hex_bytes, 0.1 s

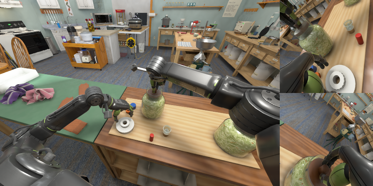R 86 352 470, 2 100 5, 32 -5 94, 19, tips 15 31 124, 23 65 125, 6 64 125, -10 43 56, -22 42 51. L -89 465 358, 0 100 1, -85 0 -52, 68, tips 15 -6 124, 23 -88 126, 6 -88 125, -10 -40 66, -22 -39 59. Base. Camera 558, 0 63 78, 100 0 0

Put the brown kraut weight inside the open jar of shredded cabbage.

8017FA833800800800F518008008008008008008008008008008008008008008008008008008008008004AC800800800800800800800800800800800800800800800800800800
